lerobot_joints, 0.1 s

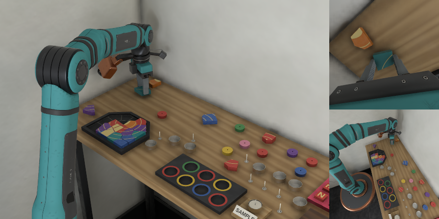R joints -23 15 93 0 72 -133, 742 289 26, 0 0 -100, -40 -92 0, 48. Camera -423 -929 992, 61 58 -54, 67 -74 -3
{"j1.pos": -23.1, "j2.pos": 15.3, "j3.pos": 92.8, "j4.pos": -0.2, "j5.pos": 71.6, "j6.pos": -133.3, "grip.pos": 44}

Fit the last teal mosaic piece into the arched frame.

{"j1.pos": -22.9, "j2.pos": 13.7, "j3.pos": 91.8, "j4.pos": -0.2, "j5.pos": 74.3, "j6.pos": -133.2, "grip.pos": 34}
